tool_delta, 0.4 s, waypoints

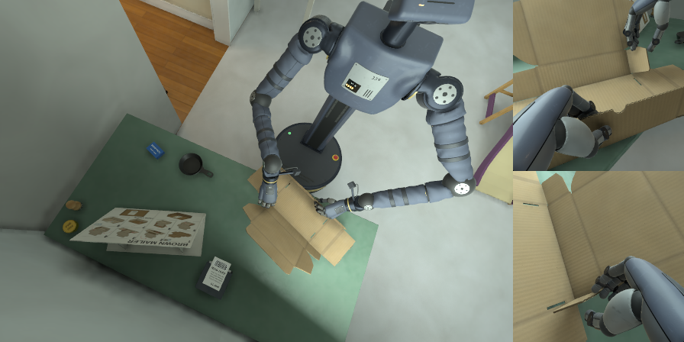R 119 1105 203, 0 100 7, -4 7 -100, 26, tips 15 27 125, 21 67 125, 4 67 126, -12 67 122, -28 70 109. L 352 1153 187, -43 81 39, 74 7 66, 0, tips 23 -43 121, 22 -54 125, 4 -51 125, -12 -49 121, -28 -49 109. Base. Camera 1981, 5 96 28, 100 -5 0

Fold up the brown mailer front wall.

R527462499501500500500t500500500i500499500m501500499l500499500 L491505510500499497500t498471484i498520491m501510495r501504498l500500500 B500500500
